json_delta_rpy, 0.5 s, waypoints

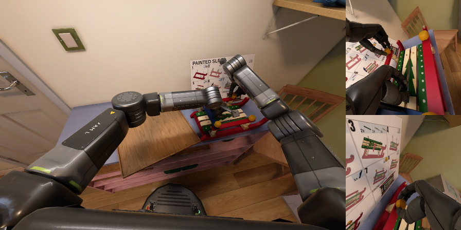R 618 -323 137, 0 0 -100, 34 -94 0, 21, tips 16 28 124, 24 63 126, 6 64 126, -10 42 57, -22 41 51. L 497 -211 80, 0 0 -100, -73 68 0, 15, tips 15 -33 125, 23 -63 126, 7 -63 126, -10 -40 66, -21 -39 60. Base. Head 3 49. Camera 87 3 581, 63 4 -78, 5 -100 0

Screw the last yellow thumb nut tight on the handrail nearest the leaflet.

{"right": {"position": {"x": 0.0, "y": 1.1, "z": -1.2}, "rotation": {"roll": 0.7, "pitch": 0.3, "yaw": 37.1}, "grip": 0.34, "thumb": {"thumb_x": -0.6, "thumb_y": -6.9, "thumb_z": 0.0}, "index": {"index_x": -0.7, "index_y": 8.4, "index_z": -0.8}, "middle": {"middle_x": -0.3, "middle_y": 7.8, "middle_z": -0.8}, "ring": {"ring_x": 0.2, "ring_y": -1.0, "ring_z": 3.0}, "little": {"little_x": 0.8, "little_y": -0.8, "little_z": 2.8}}, "left": {"position": {"x": -0.6, "y": 2.7, "z": -18.1}, "rotation": {"roll": 0.4, "pitch": -0.1, "yaw": 0.2}, "grip": 0.26, "thumb": {"thumb_x": 3.1, "thumb_y": 9.3, "thumb_z": 0.9}, "index": {"index_x": -0.4, "index_y": 0.0, "index_z": 0.4}, "middle": {"middle_x": -0.7, "middle_y": -0.5, "middle_z": 0.8}, "ring": {"ring_x": 0.0, "ring_y": -0.5, "ring_z": -1.0}, "little": {"little_x": -0.3, "little_y": -0.3, "little_z": -0.4}}, "base": {"forward": 0.2, "left": -0.4, "turn_left": 0.0}}
